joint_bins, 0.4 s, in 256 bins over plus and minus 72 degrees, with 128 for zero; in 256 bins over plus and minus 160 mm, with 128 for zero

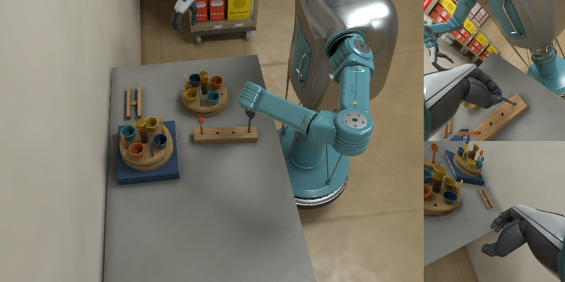R joints 85 49 -65 109 69 -74 28, 541 -177 169, 0 0 -100, 87 49 0, 44, tips 15 17 125, 21 76 126, 5 76 125. L joints 122 75 -116 121 125 -63 -62, 364 250 129, 0 0 -100, 12 99 0, 2, tips 15 -38 124, 21 -54 126, 4 -54 125. Torso joints 276. Base. Camera 576 1094 1170, -5 -58 -81, -99 12 -2

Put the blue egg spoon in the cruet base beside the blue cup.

128 128 128 128 128 128 128 119 128 128 128 128 128 128 128 128 128 133 122 132 133 122 138 161 0 128 128 128 128 128 128 128 128 128 128 128 128 128
